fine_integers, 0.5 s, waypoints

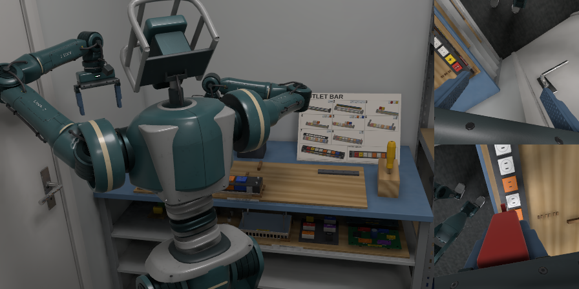R 364 -280 230, 1 0 -100, 73 -68 0, 42. L 404 103 417, 0 0 -100, 0 100 0, 110. Base. Camera -1010 446 836, 82 -44 -38, -49 -87 -6
36410,-27967,22956,-28783,-12581,-97,4181,40402,10341,41745,7,-31405,21,11000,0,0,0

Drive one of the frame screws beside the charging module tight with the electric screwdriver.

27793,-36927,23061,-28795,-12504,-22,3184,40381,10356,41741,7,-31415,7,11000,-2,-26,-2
